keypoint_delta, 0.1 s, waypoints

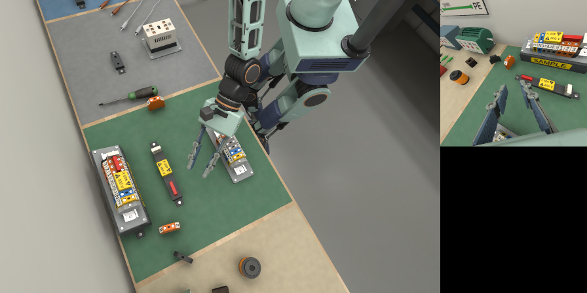R 5 681 229, -33 71 -63, -88 0 47, 34. Base. Camera 803, 8 92 39, 100 -9 0

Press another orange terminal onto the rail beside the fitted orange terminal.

R499499446462504516476502536 B500500500
